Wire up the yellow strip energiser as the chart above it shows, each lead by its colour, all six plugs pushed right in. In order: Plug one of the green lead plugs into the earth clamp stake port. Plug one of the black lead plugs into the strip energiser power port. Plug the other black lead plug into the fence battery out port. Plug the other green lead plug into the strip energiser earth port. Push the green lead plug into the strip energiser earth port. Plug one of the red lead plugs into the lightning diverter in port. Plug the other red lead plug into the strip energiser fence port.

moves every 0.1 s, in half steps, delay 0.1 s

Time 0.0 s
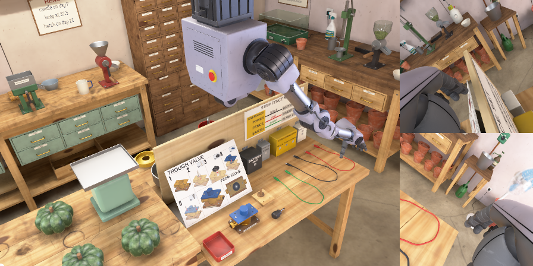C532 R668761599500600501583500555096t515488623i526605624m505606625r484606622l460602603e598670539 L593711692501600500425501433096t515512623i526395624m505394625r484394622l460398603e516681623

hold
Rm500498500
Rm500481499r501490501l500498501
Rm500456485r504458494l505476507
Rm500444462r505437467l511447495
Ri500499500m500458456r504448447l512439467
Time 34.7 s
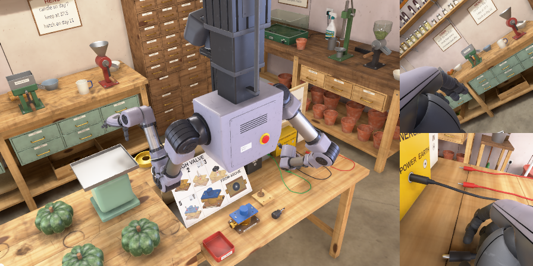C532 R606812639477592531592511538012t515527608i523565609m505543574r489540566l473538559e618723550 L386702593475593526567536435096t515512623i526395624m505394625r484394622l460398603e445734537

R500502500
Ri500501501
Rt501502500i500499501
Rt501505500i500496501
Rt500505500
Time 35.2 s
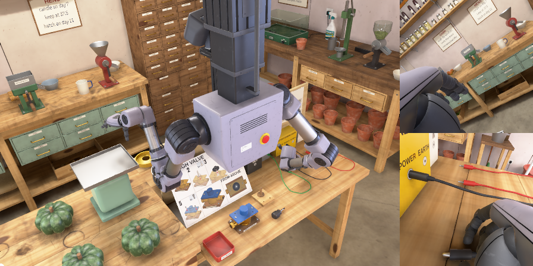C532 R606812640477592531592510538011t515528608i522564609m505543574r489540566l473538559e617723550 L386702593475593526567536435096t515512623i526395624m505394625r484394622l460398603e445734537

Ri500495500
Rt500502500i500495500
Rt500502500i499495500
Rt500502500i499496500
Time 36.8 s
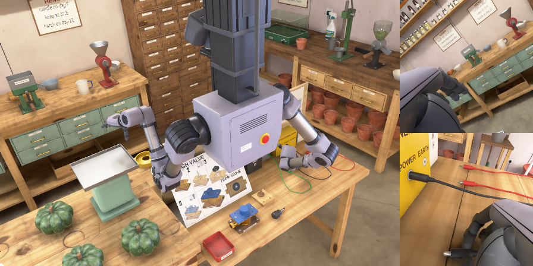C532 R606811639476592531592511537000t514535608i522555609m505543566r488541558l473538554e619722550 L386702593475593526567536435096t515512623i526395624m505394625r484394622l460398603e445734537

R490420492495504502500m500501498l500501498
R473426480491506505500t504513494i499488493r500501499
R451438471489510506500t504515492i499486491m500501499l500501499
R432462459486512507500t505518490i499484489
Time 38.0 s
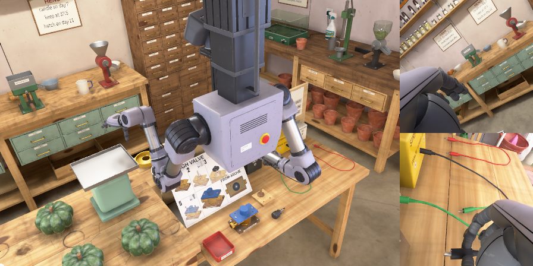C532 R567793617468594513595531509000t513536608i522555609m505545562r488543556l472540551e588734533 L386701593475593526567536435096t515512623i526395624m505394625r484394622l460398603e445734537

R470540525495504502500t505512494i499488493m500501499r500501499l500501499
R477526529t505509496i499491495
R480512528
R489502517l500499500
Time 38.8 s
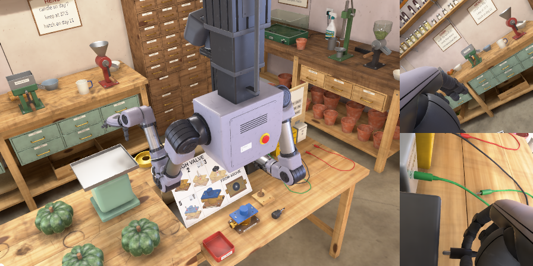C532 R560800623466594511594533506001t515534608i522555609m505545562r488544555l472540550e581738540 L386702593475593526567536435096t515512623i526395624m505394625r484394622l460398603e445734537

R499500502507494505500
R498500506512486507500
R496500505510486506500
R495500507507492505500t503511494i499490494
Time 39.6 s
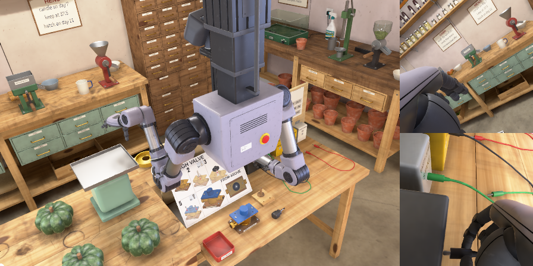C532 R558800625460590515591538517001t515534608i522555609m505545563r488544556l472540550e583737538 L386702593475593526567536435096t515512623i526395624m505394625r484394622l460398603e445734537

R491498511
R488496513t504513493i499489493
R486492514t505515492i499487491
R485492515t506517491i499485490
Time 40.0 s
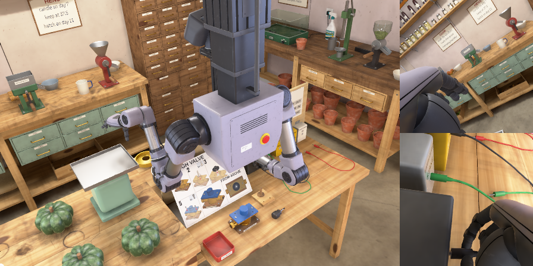C532 R557800626460590515591537517000t514535608i522555609m505545563r488544556l472540550e582738539 L386702593475593526567536435096t515512623i526395624m505394625r484394622l460398603e445734537

R483494515t506518490i499483489
R481498516t507520489i499481487
R482502518t507521488i499480486
R485502520t507520488i498479485
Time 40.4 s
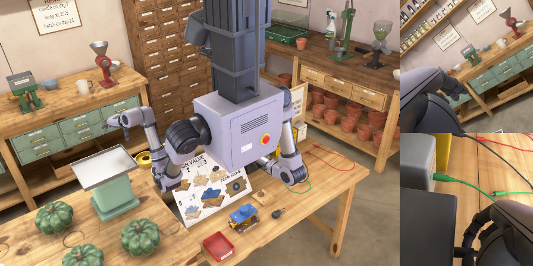C532 R556800627461591515591537516000t513536607i522556609m505545563r488544556l472540550e580738539 L387702593475593526567536435096t515512623i526395624m505394625r484394622l460398603e445734537

R489498521
R492494518
R489490515
R485490515
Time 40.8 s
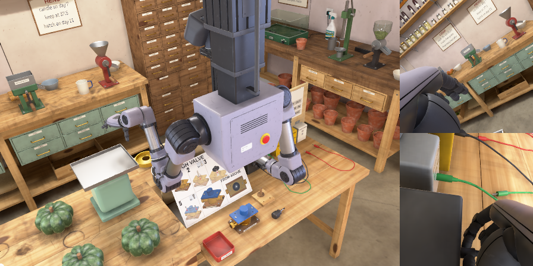C532 R556800628460591515591538516000t512537607i522556609m505545563r488544556l472540550e581739541 L386702593475593526567536435096t515512623i526395624m505394625r484394622l460398603e445734537

R485492515502500501500
R487496516
hold
hold
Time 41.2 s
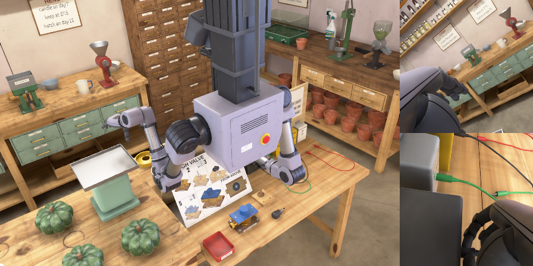C532 R556800628460591515591537516000t512537607i522556609m505545563r488544556l472540550e580739541 L387702593475593526567536435096t515512623i526395624m505394625r484394622l460398603e445734537

R492496510t507515492i499483489
R496498505t503505498i500494497
R498498499t500499500i500499500
R502500496i500501500
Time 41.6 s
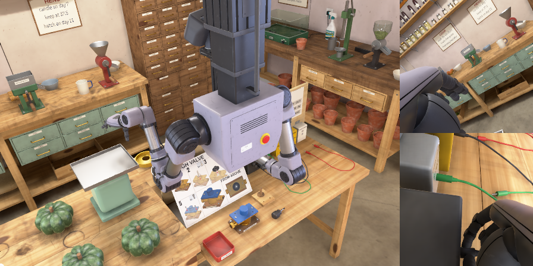C532 R556800628460590515591538516000t512537607i522556609m505545563r488544556l472540550e581739540 L386702593475593526567536435096t515512623i526395624m505394625r484394622l460398603e445734537

Rt500499500
R502498496i500500499
R506480490t500497499i500502499
R515458480t501493500i500507500m500499503r500499503l500499503
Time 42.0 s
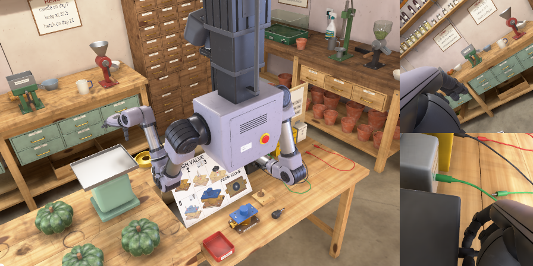C532 R556799627460590515591538517001t512535608i522558610m505545563r488544556l472540550e582738539 L386702593475593526567536435096t515512623i526395624m505394625r484394622l460398603e445734537

R530446475501498498500t502492500i501508499m500499506r500499505l500499504
R545448475504496495500t503495501i501506500r500499505l500499505
R570468481510490491500i500502500m500500506r500499505l500499505
R591494490513486488500m500500506r500499504l500499504
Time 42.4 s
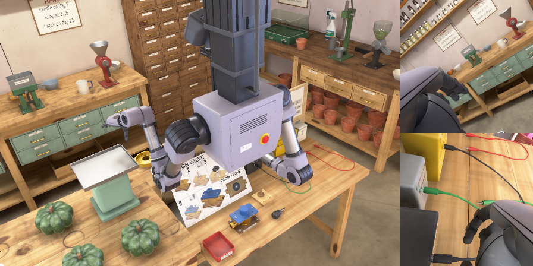C532 R564789622462591517592535520012t514528608i523566609m505544568r488542561l473539555e594732533 L386702593475593526567536435096t515512623i526395624m505394625r484394622l460398603e444734536

R602506494514486486500m500500505r500498504l500499504
R602510494516486487500
R597510495515486489500r500499502
R599514495515486489500
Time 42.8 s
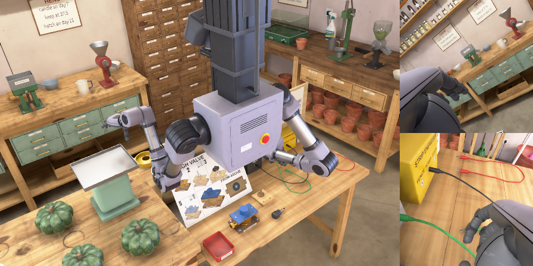C532 R583790621468592522592525531012t515528608i523566609m505543574r489540565l473538559e614720533 L386702593475593526567536435096t515512623i526395624m505394625r484394622l460398603e444734537

R590528496513488488500
R578542495511490489500
R556544495508494492500
R536536497504496495500
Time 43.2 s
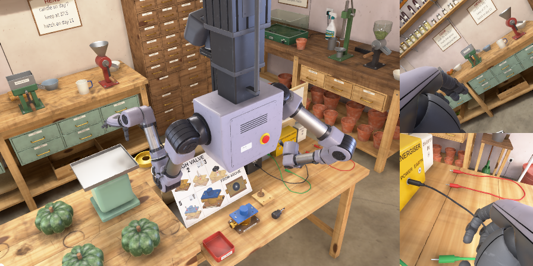C532 R603796620473592528590514542012t515528608i523566609m505544574r489540566l473538560e630706537 L386702593475593526567536435096t515512623i526395624m505394625r484394622l460398603e444734537

R515520500503498499500
hold
hold
hold
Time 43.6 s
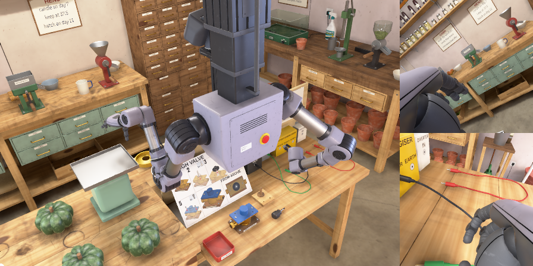C532 R608800620474592529589511544012t515528608i523566609m505544574r489540566l473538560e630706538 L386702593475593526567536435096t515512623i526395624m505394625r484394622l460398603e445734537

R483514515500502500500
R471530529
R468538530501502498500
R478540521499502497500
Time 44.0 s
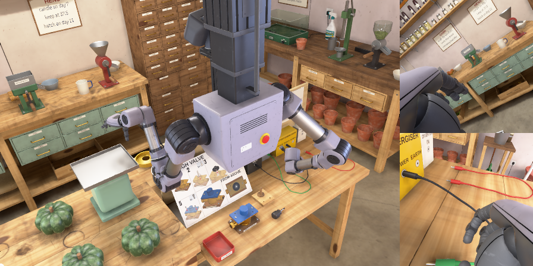C532 R603806625475592530590511543012t515528608i523566609m505544574r489540566l473538560e622715538 L386701593475593526567536435096t515512623i526395624m505394625r484394622l460398603e445734537

R489540511
R494536504
R498522499
hold
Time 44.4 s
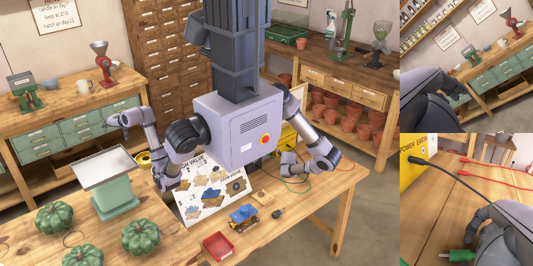C532 R601812626475592530590510542012t515528608i523566609m505544574r489540566l473538560e616721539 L386702593475593526567536435096t515512623i526395624m505394625r484394622l460398603e445734537

Ri500500501
hold
Rt501501500i500499501
Rt501504500i500496501
hold
Rt500504500i500496500
Ri500496500
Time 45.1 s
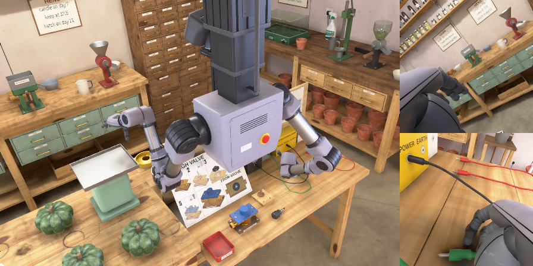C532 R602812626476592530590510542008t516530608i522563609m505544574r489540566l473538560e616721539 L386702593475593526567536435096t515512623i526395624m505394625r484394622l460398603e445734537

Ri500496500
Rt500502500i500496501
Rt500503500i500496501
Rt500500501i500501501
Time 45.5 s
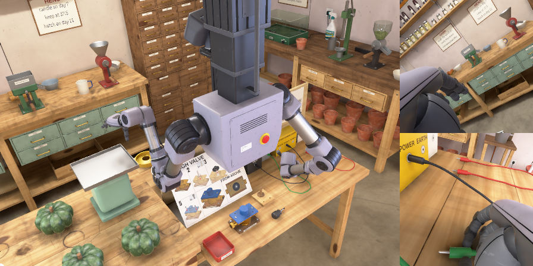C532 R601813626475592530590510542003t516533608i522558609m505544574r489540566l473538560e616721539 L386702593475593526567536435096t515512623i526395624m505394625r484394622l460398603e445734537

Rt501507497i500494496m500500499r500500499l500500499
Rt502515492i499486491m500500497r500500497l500500497
Rt503521487i498480486
Rt503520489i499482488m500500497r500500497
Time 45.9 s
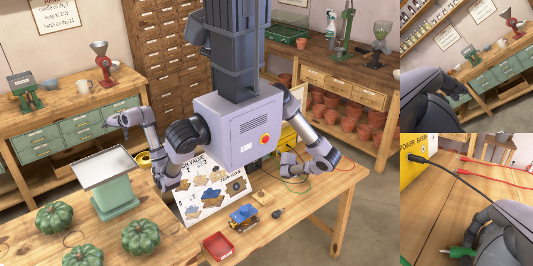C532 R601813626475592529590511542000t516535607i522556608m505544572r489540564l473538558e616721539 L386702593475593526567536435096t515512623i526395624m505394625r484394622l460398603e445734537

Rt504522488i499481488m500500497r500500497l500500498
Rt505521489m500500497l500500498
Rm500500497r500500497l500500498
Rm500500497r500501497l500500498
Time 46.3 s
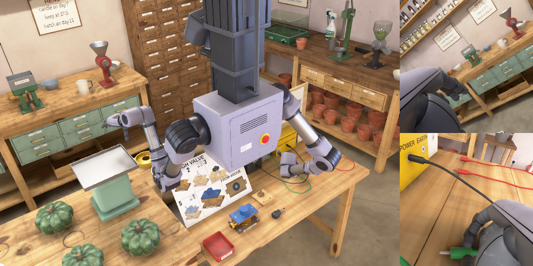C532 R601813626475592529590511542000t514535607i522555608m505544568r489540561l473538555e616721539 L386702593475593526567536435096t515512623i526395624m505394625r484394622l460398603e445734537

R503498499
R504480500500502500500t505521488m500500497r500501497l500501498
R506454500500504500500t505519489i499483488m500500497l500501498
R507430503500504500500t505515492i499487491r500501498l500501498
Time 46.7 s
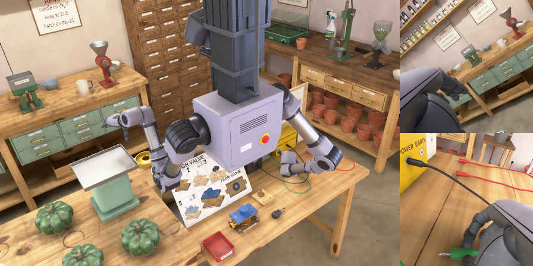C532 R602808626476592530591511541000t513536607i522555608m505544564r488541557l473539553e620718539 L386702593475593526567536435096t515512623i526395624m505394625r484394622l460398603e445734537

R510418508498506499500t504510496i499491495m500501498r500501498l500501498
R522424524497510497500t505512494i499489493r500501499
R537438546497512497500t505515492i499487491l500501499
R549462565497514497500t505518490i499485489r500501500
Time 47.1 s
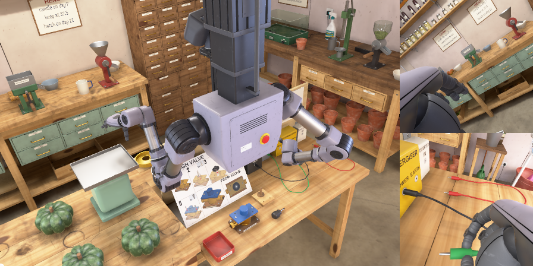C532 R607792631479593530593510534000t514535608i522555609m505545562r488543555l472540551e633706549 L386702593475593526567536435096t515512623i526395624m505394625r484394622l460398603e444734537

R556486575497516497500t506520489i499483488l500501500
R557496582495518496500t505515492i499486492
R560498581495516496500i499487492
R562498582497516497500t505517491i499485490
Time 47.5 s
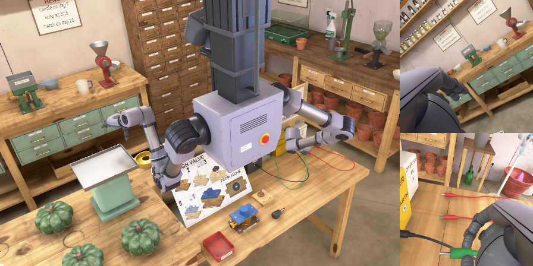C532 R620790648485594529597509523000t514535608i522555609m505545562r488543555l472540551e639700569 L386702593475593526567536435096t515512623i526395624m505394625r484394622l460398603e445734537

R558502580497516497500t506519489i499483488
R544518572495514496500t506521487i499481486
R526536563497514497500
R503546546499510497500
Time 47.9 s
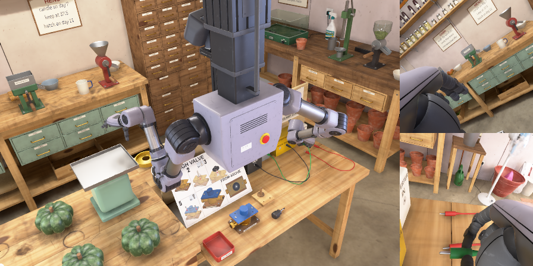C532 R630794664489595528599508512000t514536608i522555609m505545562r488543555l472540551e633708578 L386702593475593526567536435096t515512623i526395624m505394625r484394622l460398603e445734537

R486544535499506497500
R479530530499502497500
R478514528
R487504516t506519489i499482488
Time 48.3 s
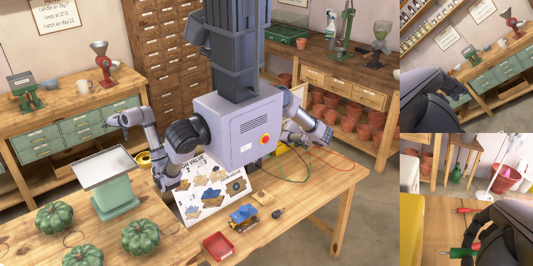C532 R627800670491596527599507509000t514536608i522555609m505545562r488543555l472540551e622719580 L386701593475593526567536435096t515512623i526395624m505394625r484394622l460398603e445734537

Rt505515492i499486491m500501499
R500500500t504510495i499490494r500500499l500501499
Rt504509495i499491495l500500499
R499500502502500501500
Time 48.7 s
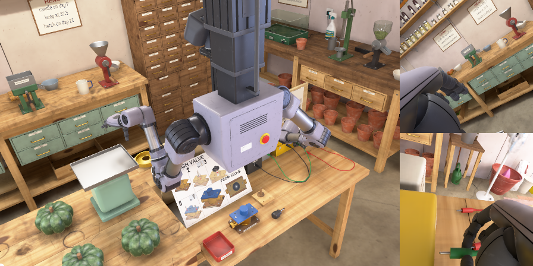C532 R626801671491596527599507509001t515535608i522555609m505546561r488543555l472541550e620721581 L386702593475593526567536435096t515512623i526395624m505394625r484394622l460398603e445734537

R497502503507496505500t504510495m500500501r500500501l500499501
R495504502512490507500
R496502505512490507500
R495502507508494506500
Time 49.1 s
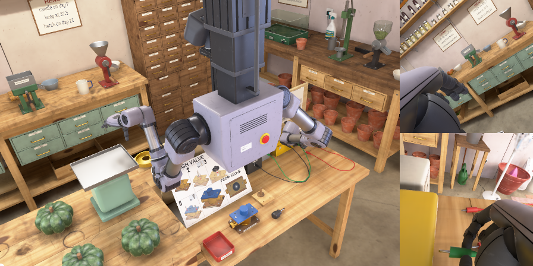C532 R625801672487594532599509514001t516534608i522555609m505546562r488543555l472540551e621720580 L386702593475593526567536435096t515512623i526395624m505394625r484394622l460398603e445734537

R494500508
R495500507502500501500
R494500508
R494498510t503513494i499490494m500499500
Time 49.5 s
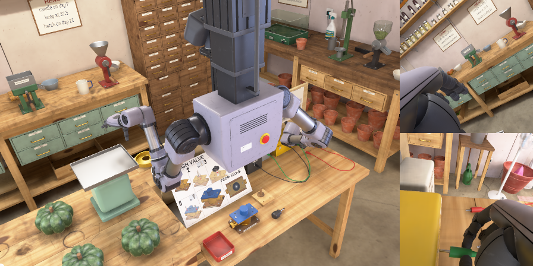C532 R624801674485592535598511515001t516535608i522555609m505546562r488543556l472540551e621721579 L386702593475593526567536435096t515512623i526395624m505394625r484394622l460398603e445734537

R490496513t504515492i499487492
R489494517t504517491i499486490
R486494518t505519490i499484489
R483492521t507520489i499482487
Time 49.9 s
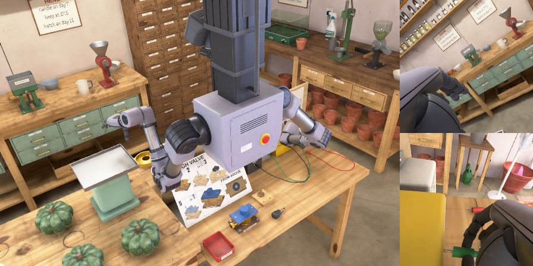C532 R624801675485593535598510515000t513536607i522556609m505545562r488543556l472540551e620721580 L386702593475593526567536435096t515512623i526395624m505394625r484394622l460398603e445734537

R479488524t508520489i499480486
R477488525
R474490526t507519489i499480486
R472496527
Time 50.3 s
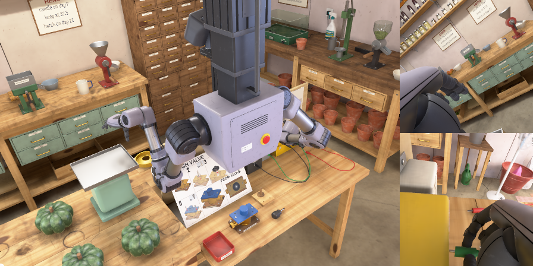C532 R623800675486593534598510514000t511538606i522557609m505545562r488543556l472540551e619722581 L387702593475593525567535435096t515512623i526395624m505394625r484394622l460398603e445734537

R473498530
R477498529
R482496527
R485492522
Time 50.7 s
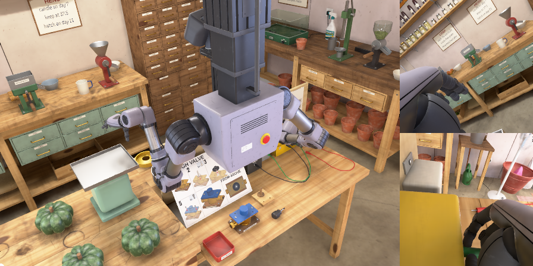C532 R621800678485592535598511515000t510539606i522556609m505545562r488543556l472540551e617723582 L386702593475593526567536435096t515512623i526395624m505394625r484394622l460398603e445734537

R491492511
R490490509
R488494508t509520489i498478485
R490498509
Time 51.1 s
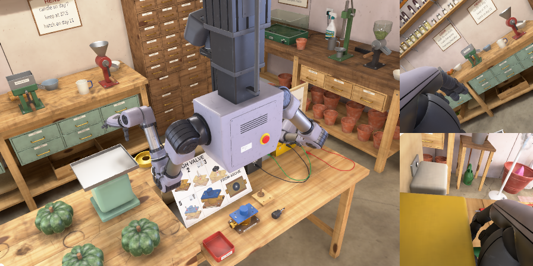C532 R621800678485593535598510515000t509539606i522557610m505545562r488543556l472540551e617723583 L386702593475593526567536435096t515512623i526395624m505394625r484394622l460398603e445734537

hold
R491498507
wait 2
R494500504t505510495i499487493
R497500503t500499500i500499500
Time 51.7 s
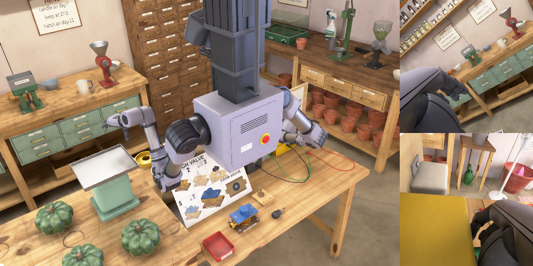C532 R621800679485592535598510515000t509540607i522557610m505545562r488543556l472540551e616723583 L386702593475593526567536435096t515512623i526395624m505394625r484394622l460398603e445734537

R499500502i500501500
R501500498
R505500493t501500500i500501500
R508502490500504500500t501499500
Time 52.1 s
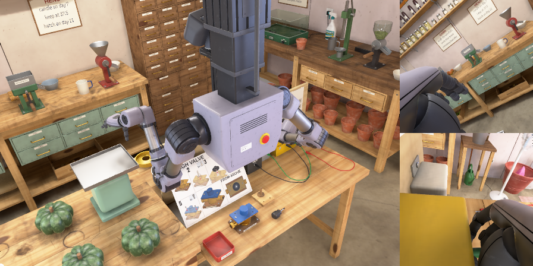C532 R621800678484592535598511516000t509538607i522559610m505545562r488543556l472540551e618723582 L386702593475593526567536435096t515512623i526395624m505394625r484394622l460398603e445734537

R512502487t501495500i501504499m500500501
R512502486498504499500t504491501i501507499m500499505r500498504l500499504
R512500487498504499500t505491501m500498507r500499505
R509500489500504500500t505496501i500502500m500498508r500499505l500499504
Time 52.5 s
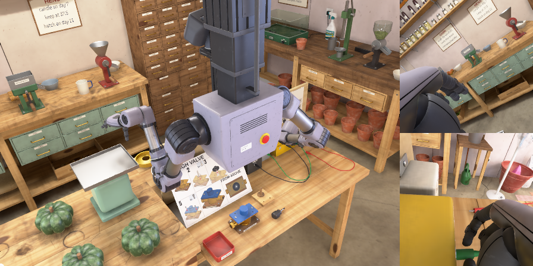C532 R623800675486593535599510512009t512530608i522565610m505543567r488542559l473539554e619722581 L386702593475593526567536435096t515512623i526395624m505394625r484394622l460398603e445734537

R509500489500504500500m500500506r500499505l500499504
R509502489500504500500m500501505r500499505l500499504
R507500494i500499500r500499504
Rr500499503l500499502
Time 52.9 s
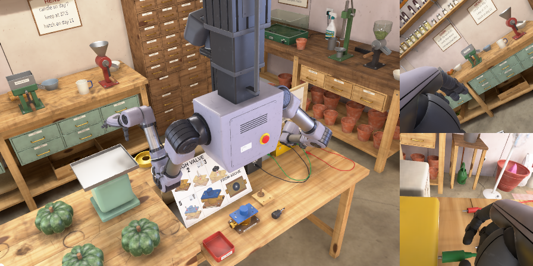C532 R625800673487592536599510510010t515529608i522564610m505544574r489541565l473538558e621720580 L386702593475593526567536435096t515512623i526395624m505394625r484394622l460398603e445734537

hold
hold
Rt501503500i500497500
Rt501505500i500495500
hold
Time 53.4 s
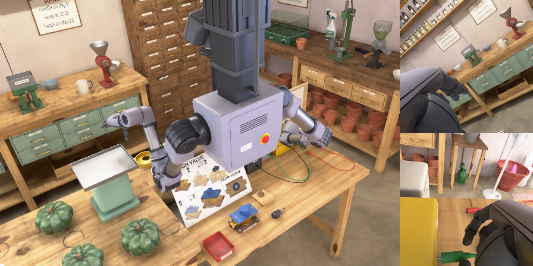C532 R625800673487592536599510510008t515530609i522562610m505544574r489540566l473537559e621720580 L386702593475593526567536435096t515512623i526395624m505394625r484394622l460398603e445734537

Rt500498500i500495500
Ri500495500
Ri500495500
Ri499495500
